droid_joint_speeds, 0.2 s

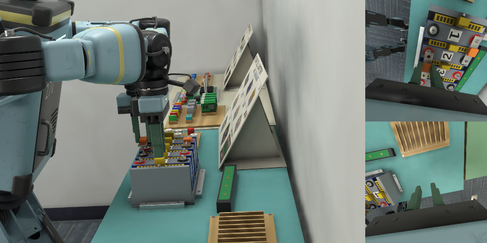R joints 124 70 -110 124 93 -85 -121, 376 -330 208, 0 -2 -100, -10 -99 2, 24. L joints 101 12 -96 115 -97 86 7, 320 -13 144, 0 0 -100, 99 -12 0, 20. Torso joints 484. Base. Camera 440 -1474 572, -1 97 -26, 100 -1 -9

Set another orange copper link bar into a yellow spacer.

[0.00, -0.01, 0.00, 0.00, 0.00, 0.00, 0.00, 0.78, -0.01, 0.00, -0.01, -0.01, -0.02, -0.01, -0.01, 0.86, 0.000, 0.000, 0.000, 0.00]
